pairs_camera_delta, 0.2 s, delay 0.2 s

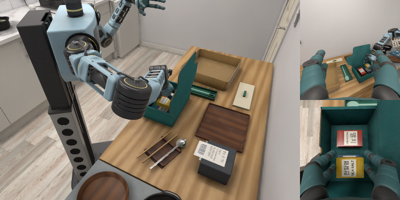R 81 -13 1008, 21 42 88, 88 30 -36, 62, tips 19 -39 131, 19 39 131, -19 40 131, -19 -40 131. L 19 -489 1080, 62 56 -55, -78 44 -45, 112, tips 19 66 131, 19 -66 131, -19 -66 131, -19 66 131. Base. Camera 730, 0 -76 -65

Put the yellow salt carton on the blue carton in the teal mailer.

R: position x=+0 y=+21 z=+19 rotation rx=+0.0 ry=+0.0 rz=-0.1 grip=+1 thumb thumb_x=+0 thumb_y=-1 thumb_z=+0 index index_x=+0 index_y=+0 index_z=+0 middle middle_x=+0 middle_y=-15 middle_z=-1 ring ring_x=+0 ring_y=+16 ring_z=-1 | L: position x=+0 y=+0 z=+0 rotation rx=+0.0 ry=+0.1 rz=-0.1 | base forward=+0 left=+0 turn_left=+0.0
